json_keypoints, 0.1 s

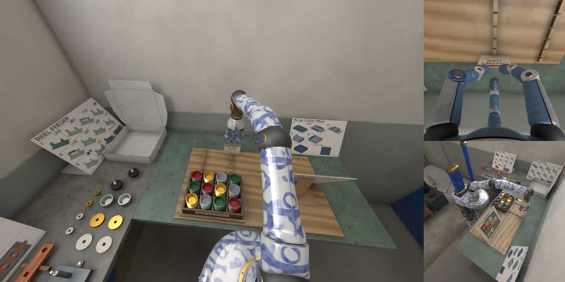R 670 83 982, -1 0 -100, 51 86 -1, 22, tips 0 -19 147, 17 9 147, -16 9 147. Base. Camera 23 158 1566, 73 6 -68, 8 -100 0
{"arm": {"points": [671.1, 83.6, 1102.2, 659.8, 65.2, 982.4, 681.0, 101.3, 982.1], "thumb": [0.0, -19.1, 146.9], "index": [16.5, 9.1, 146.8], "middle": [-16.4, 9.3, 146.7]}, "base": [0.0, 0.0, 0.000]}

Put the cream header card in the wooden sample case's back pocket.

{"arm": {"points": [670.9, 83.7, 1102.5, 659.5, 65.2, 982.7, 681.0, 101.6, 982.4], "thumb": [0.0, -18.8, 146.7], "index": [16.9, 9.2, 146.9], "middle": [-16.8, 9.8, 146.9]}, "base": [5.2, 0.0, 0.000]}
